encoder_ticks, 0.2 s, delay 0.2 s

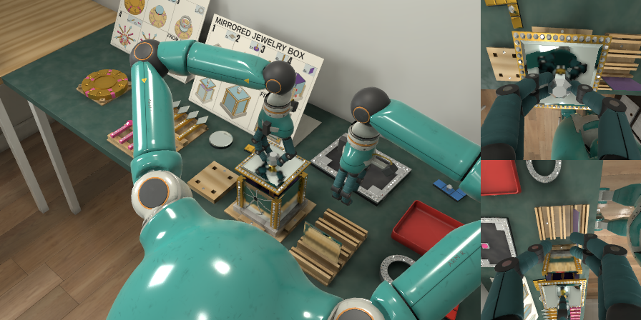R joints 141 55 -71 110 120 -98 -90, 392 -41 1008, -1 0 -100, -100 1 1, 26, tips 0 -22 146, 12 21 146, -12 21 146. L joints 150 80 -91 123 -59 90 -18, 398 170 976, 0 0 -100, -1 -100 0, 22, tips 0 20 145, 12 -19 146, -12 -20 146. Torso joints 336. Base. Camera -300 -313 1798, 54 46 -70, 64 -77 0
3656,2671,1246,3297,3414,933,1029,26,0,-22,146,12,21,146,-12,21,146,3752,2955,1017,3444,1379,3072,1846,22,0,20,145,12,-19,146,-12,-20,146,336,0,0,2048

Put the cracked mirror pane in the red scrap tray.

3689,2516,1223,3224,3398,973,1102,26,0,-22,146,12,21,147,-12,21,147,3746,3100,1033,3438,1373,3159,1720,7,0,-10,129,12,5,136,-12,5,136,335,0,0,2048
